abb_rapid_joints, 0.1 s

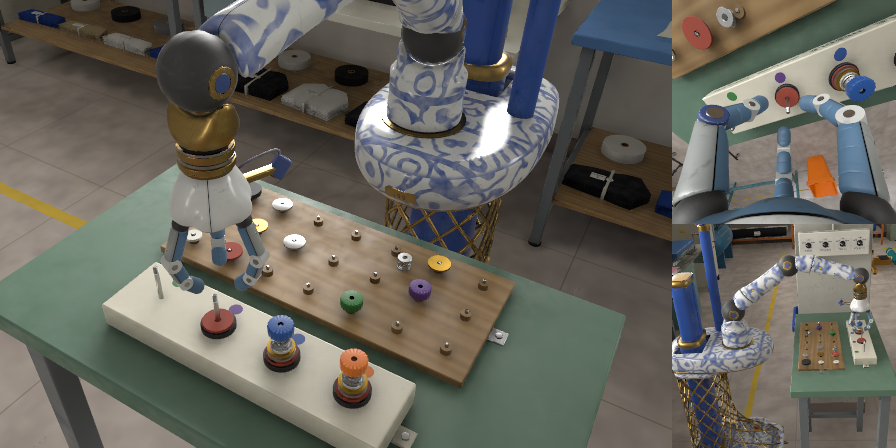R joints -12 49 -26 59 19 75 -49, 655 -8 997, 1 -1 -100, 79 62 0, 42, tips 0 -29 147, 25 14 147, -25 14 146. Torso joints 542. Base. Camera 1065 374 1498, -69 -38 -62, -50 87 2
MoveAbsJ [-11.9,49.4,-25.8,58.9,19.5,75.1,-48.8], vmax, fine, tool0;
g_MoveTo 41.6;
Set_thumb [0.0,-28.9,146.8];
Set_index [25.0,14.2,146.9];
Set_middle [-25.1,14.4,146.4];
Set_torso [541.8];
Set_base [0.0,0.0,0.0];

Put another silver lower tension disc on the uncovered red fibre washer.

MoveAbsJ [-15.5,40.7,-27.5,74.2,18.2,69.2,-50.9], vmax, fine, tool0;
g_MoveTo 41.3;
Set_thumb [0.0,-29.0,146.8];
Set_index [25.1,14.1,146.9];
Set_middle [-25.2,14.3,146.3];
Set_base [-0.1,0.0,0.0];
